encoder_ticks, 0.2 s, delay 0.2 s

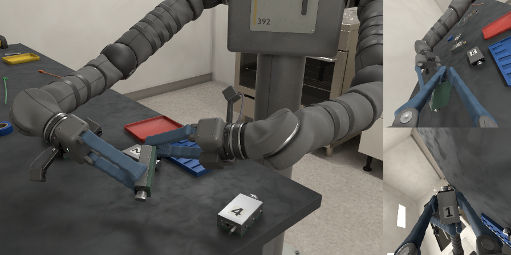R joints 52 30 -34 48 -96 96 3, 683 -190 79, 15 93 -35, -51 -23 -83, 49. L joints 57 1 -50 49 -89 77 -154, 614 -185 110, -13 -96 -26, -57 28 -77, 2. Camera 1195 77 437, -87 -28 -41, -30 95 -1
2642,2389,1660,2597,961,3141,2079,49,2697,2060,1483,2603,1035,2923,291,2

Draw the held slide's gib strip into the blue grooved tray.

2643,2390,1660,2597,962,3144,2082,40,2665,2093,1483,2737,1007,2882,396,0
